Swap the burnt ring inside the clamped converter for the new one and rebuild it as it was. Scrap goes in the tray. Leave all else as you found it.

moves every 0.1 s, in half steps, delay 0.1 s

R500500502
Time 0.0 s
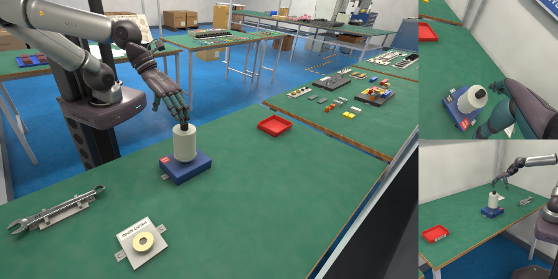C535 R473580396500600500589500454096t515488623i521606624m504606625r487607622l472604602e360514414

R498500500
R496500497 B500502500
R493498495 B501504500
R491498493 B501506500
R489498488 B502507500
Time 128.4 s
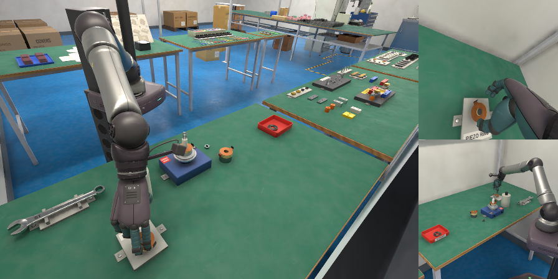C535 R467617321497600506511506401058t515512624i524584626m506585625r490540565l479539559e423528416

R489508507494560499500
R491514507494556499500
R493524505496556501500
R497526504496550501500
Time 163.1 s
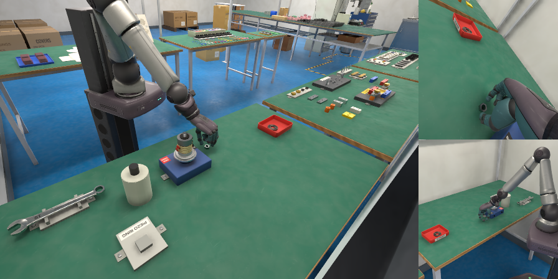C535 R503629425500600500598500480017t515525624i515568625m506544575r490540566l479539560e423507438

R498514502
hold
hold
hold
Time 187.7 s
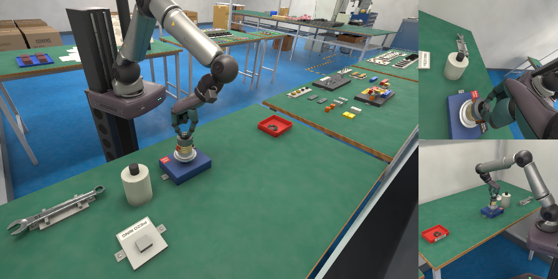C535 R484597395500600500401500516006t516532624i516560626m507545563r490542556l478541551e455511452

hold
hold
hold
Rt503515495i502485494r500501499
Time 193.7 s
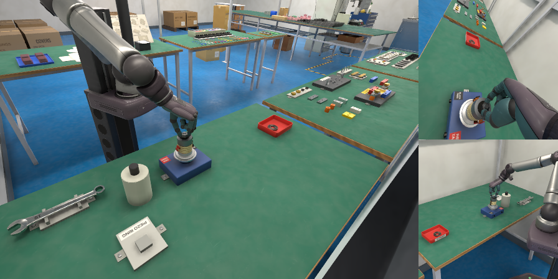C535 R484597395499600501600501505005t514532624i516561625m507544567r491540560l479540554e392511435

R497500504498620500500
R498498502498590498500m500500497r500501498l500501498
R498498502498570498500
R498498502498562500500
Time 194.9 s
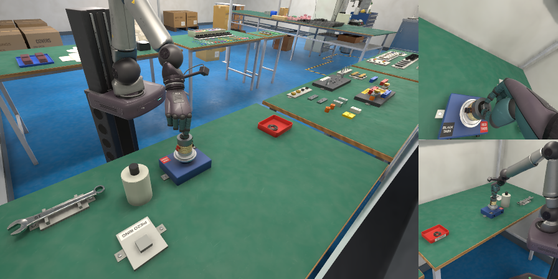C535 R484597395500600501522501402006t514533624i515561626m507545563r490543556l478542550e425494473

R500500502498622502500
R500498502498636502500
R498498502500644502500e603544456
R500500502502648502500
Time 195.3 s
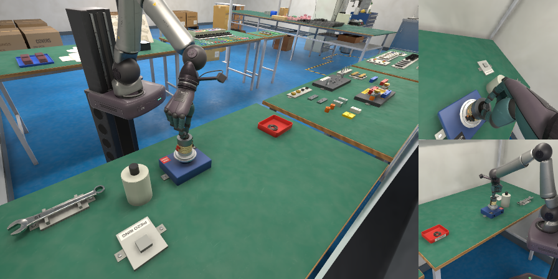C535 R484597395501600500462500407006t514532624i515561626m507545563r490543556l478542550e437497472

R500500502502648502500t506517494
R499500504502648502500
R499500504502632502500
R500500502504606501500
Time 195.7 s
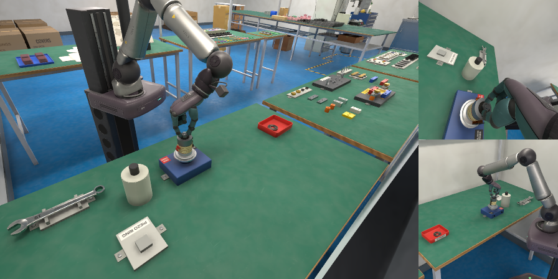C535 R484597394500600499402500479006t512532624i516561626m507545563r490543556l478542550e454506463

R500498502504570501500t509518494
R500498502502538498500
hold
hold
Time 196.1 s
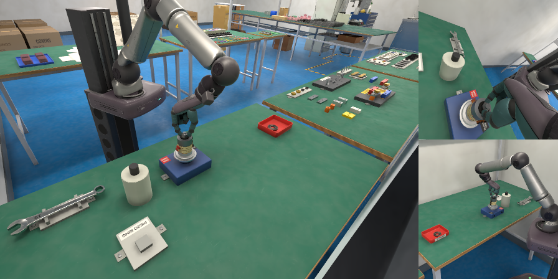C535 R484597395499600500402499519006t513532624i516561626m507545563r490543556l478542550e460513456

hold
Rt508517495i503483494
Rt504508498i501492497
Rt500499500i499500500
R500498500500500500500t500497500i499502500
Rt500495500i499504500
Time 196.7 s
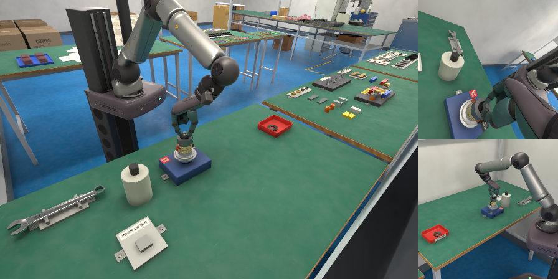C535 R484597395500600500402500520008t513531624i515562626m507545563r490543556l478542550e460513456

Rt501492500i500508499m500499503r500498502l500499502
R498500502t501495500i500508499m500497504r500499504l500499503
Rt501498500i500504499m499499507r500498507l501498506
Rm499500506l501499503
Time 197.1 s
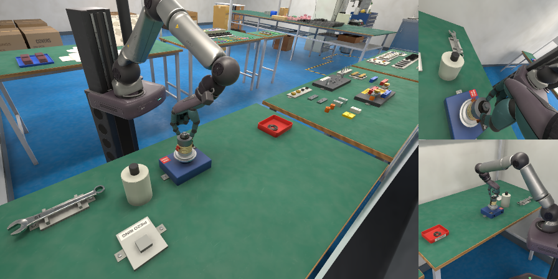C535 R484597395500600500402500519018t514524624i515570625m507543566r490542558l478541553e460513456

R498492500t501501500i500498500m500501506r500500504
R498482500m500500502r500500502l500500502e490496497
R498472500m500500502r500500502
R498468502m500500502
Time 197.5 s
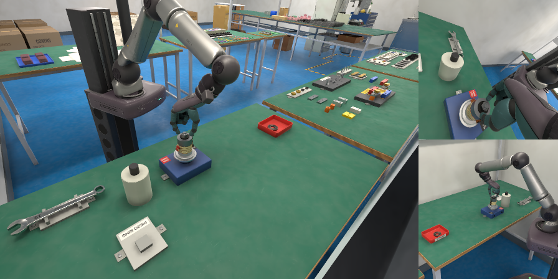C535 R484596395500600500402500519017t515525624i515569625m506543572r490541563l479540556e460513456

R498472502r500500502l500500502
R498480500r500499501
R498488500r500499501
hold
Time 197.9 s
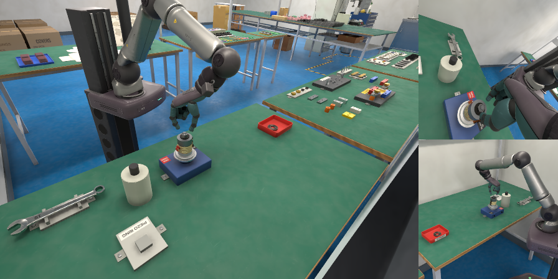C535 R484592395500600500402500520016t515525624i515569625m507543574r490541566l478540559e458512456

Rl501499501
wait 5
R496500499
hold
hold
R498498500
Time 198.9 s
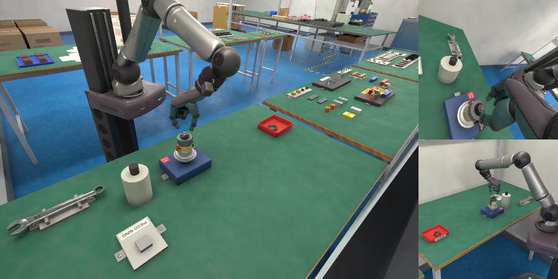C535 R484591395500600500402500520016t515525624i515569625m507543574r490540566l479539560e458512456

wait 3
Rt500495501i500506501m499500505
Rt500484502i502518502m499505523
Rt500471501i505528501m498528544
Rt500469498i505529498m499551545
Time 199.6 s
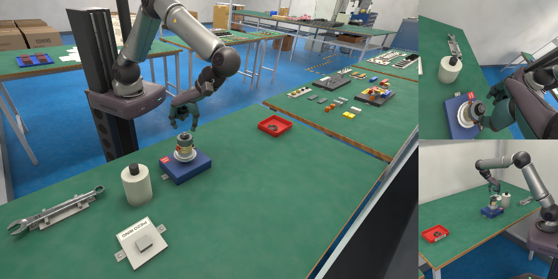C535 R484591395500600500402500520033t515515626i516581627m506544589r490540566l479539560e458512456

Rt500478497i507519497m498555527
Rm503535506
Rm502518499
hold
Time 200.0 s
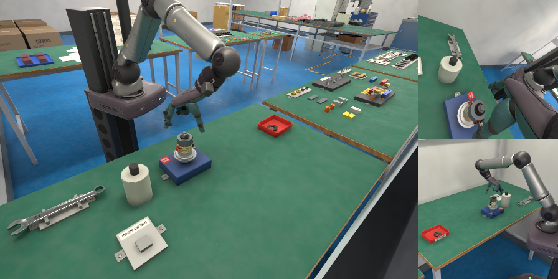C535 R484591395500600500402500520096t515489623i524605624m505601625r490540566l479539560e458512456

hold
R484498496500484500500t500512501i500493501m500492500
R467496491500468500500t500517501i500488501m500488500
R451494487500450500500t500515501i500487500m500488500
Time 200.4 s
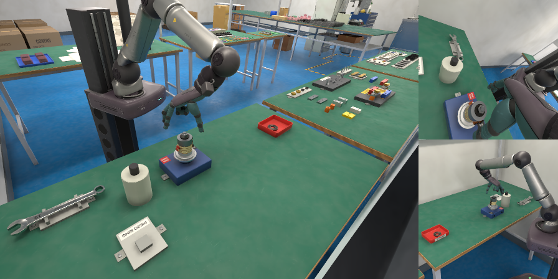C535 R483591394499600500401499515092t515494624i524601626m506601625r490540566l479539560e458511456

R442494484500442500500t500513500i500489500m500488500
R436494481500436500500t500514500i500489500m500488500
R434494481500434500500t500514500i500488500m500488500
R434492481500432500500t500512500i500489500m500488500
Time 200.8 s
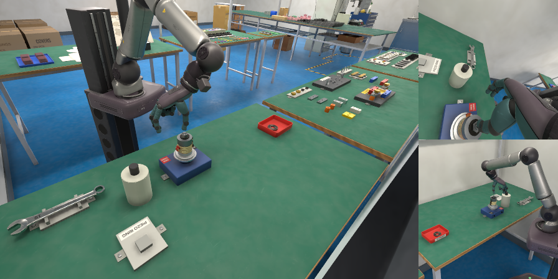C535 R473590391500600500402500481058t515513624i524585626m506586625r490540566l479539560e450505461

R434492481500432500500t500508500i500488500m500488500
R434492481500432500500t500501500i500495500m500493500
R434494481498432500500t500502500i500494500m500495500
R434494481498434500500t501500500i500498500m500499500
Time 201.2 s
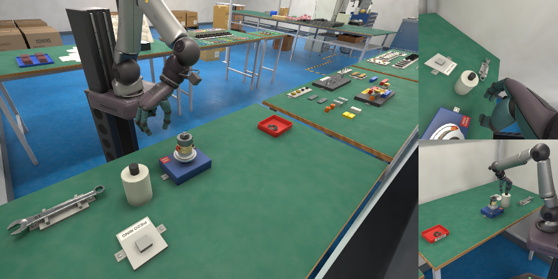C535 R462589388500600501417500444037t515521624i524573626m506573625r490540566l479539560e438498468

R434494481498434500500t501507499i499495499m500497499r500500498l500500499
R434494479500434500500t500502500i500498500r500501500l500500499
R436494479500432500500t500508498i500495499m500495499r500500498l500500498
R437496477500432500500t499498501i500501501m500500501r500500501l500500501
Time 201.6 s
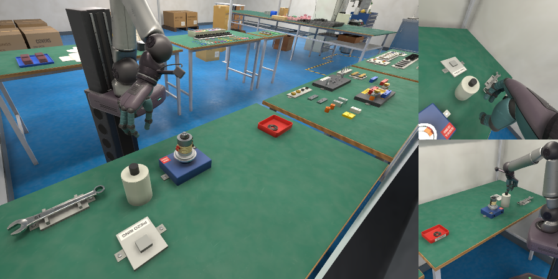C535 R451589384500600501446500416030t515525624i524569625m506570624r490540565l479539559e426494475

R439498477500434500500i500502500
R441502476500436500500t500496501
R445502474498436500500i500501500
R449504475498440500500
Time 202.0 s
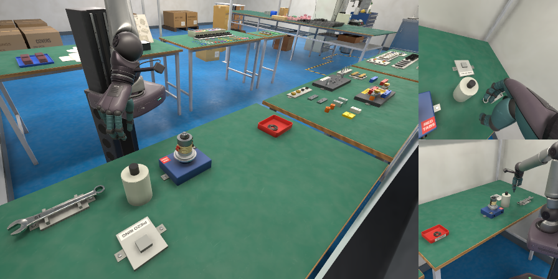C535 R441589380500600502482502402032t515524625i524570625m506570626r490540566l479539560e418492479

R453504473498444500500e478498487
R453506473498450500500e477500475
R446510464498456500500
R436516455498462500500
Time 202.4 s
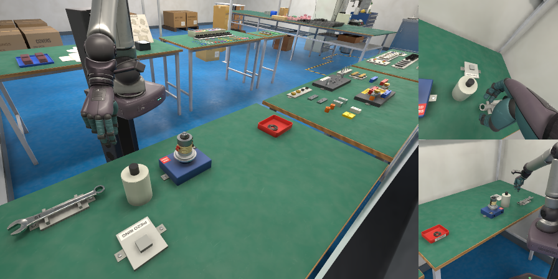C535 R433590376500600501514501401032t515523624i524570625m506570626r490540566l479539560e415492478

R424526439498466500500
R415538428498466500500
R413548417498466500500
R415556411498466500500
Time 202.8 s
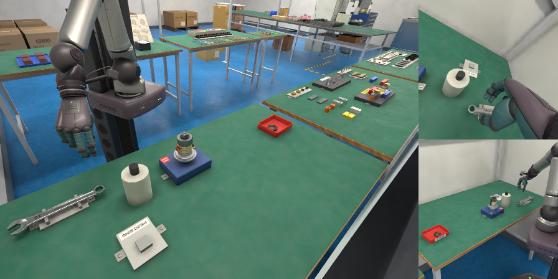C535 R420595365500600501534501406032t515523624i524570625m506570626r490540566l479539560e410494466

R418560410500466500500
R423566413500466500500
R434576424498468500500
R450584440498472500500
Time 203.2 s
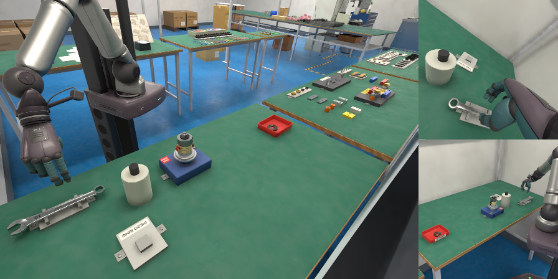C535 R407605350500600501552501415032t515523624i524570625m506570626r490540566l479539560e398503446

R467582463498478500500
R483570479498482500500
R493550493
R498530498500494500500
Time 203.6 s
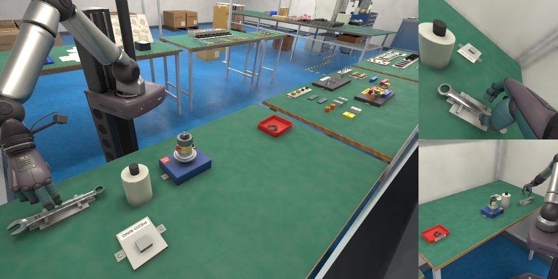C535 R401619343500600500563500422032t515523624i524570625m506570626r490540566l479539560e388514434

hold
R500504502
hold
hold
hold
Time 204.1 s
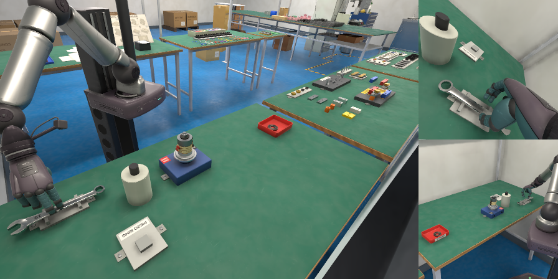C535 R401622343500600501564501423032t515523624i524570625m506570626r490540566l479539560e386516431

hold
R502498502
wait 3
R501512504
R501526504
R501534504
R499530504
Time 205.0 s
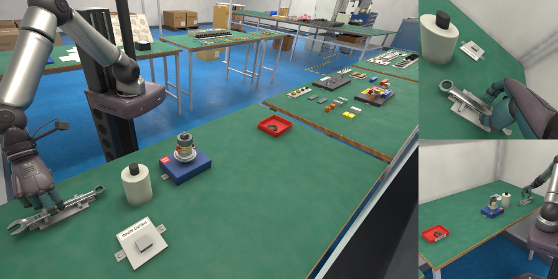C535 R401624343500600501564501423032t515523624i524570625m506570626r490540566l479539560e385517431

R499522504
R502516502
hold
hold
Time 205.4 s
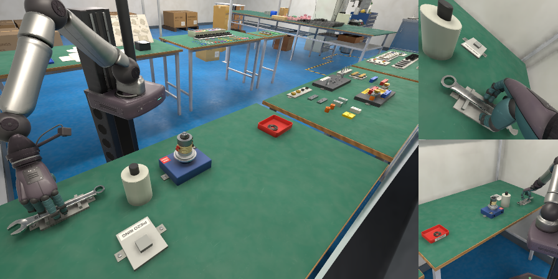C535 R401628343500600501564501423032t515523624i524570625m506570626r490540566l479539560e384519429

hold
R500498502
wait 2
Rt500505500i500495500m500495500
hold
Rt500505500i500494500m500494500
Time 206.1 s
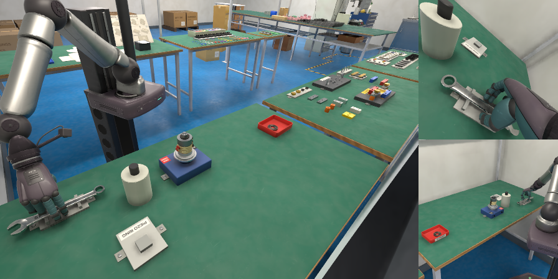C535 R401629343500600501564501423028t515526624i524568626m506568626r490540566l479539560e384520429

Rt500505500i500494500m500494500
Ri500494500m500494500
Rt500499500i500494500m500494500
Rt500502499i500498499m500498499
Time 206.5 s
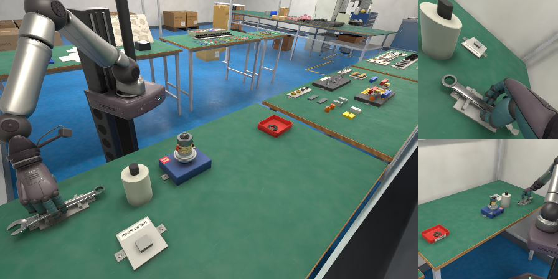C535 R401629343500600501564501423018t515529625i524562626m506562626r490540566l479539560e384520429

Rt500509498i499497499m500498498r500500499l500500499
Rt501515496i499497498m500497497r500500497l501500497
Rt501516496i499495499m500495498
R500492502t501514496i499494498m500494498r500500497l501501497
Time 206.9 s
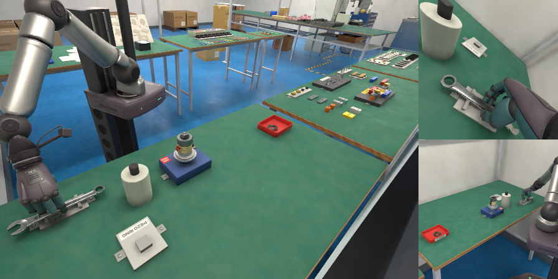C535 R401629343500600501564501423016t515531624i523561625m506562625r490540564l479539558e384520429

R500478502i499493498m500493498r500500497l501500497
R505462507498498500500t501512496l501500498
R512448514498494500500r500500497l500500498
R528444530500490500500
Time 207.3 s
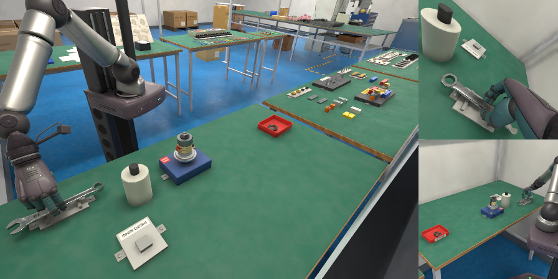C535 R401625344500600500565500424015t515531624i524561626m507561626r490540561l480539555e384518430

R547448551500488500500m499493497r500501497l500500498
R567456570500484500500
R581460584500482500500r500501498l500501498
R588462591500480500500
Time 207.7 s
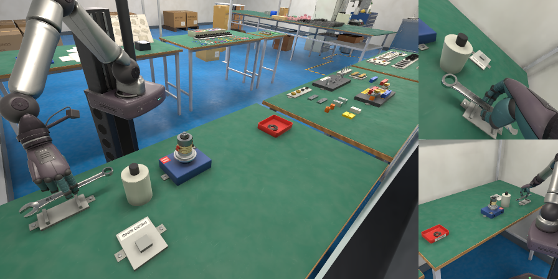C535 R410617352500600500570500429015t515531624i524561626m506561626r490541558l479539553e388511437

R592462594500478500500
R592464596500478500500r499501499l500501499
R592462596502478500500
R592462596502478500500
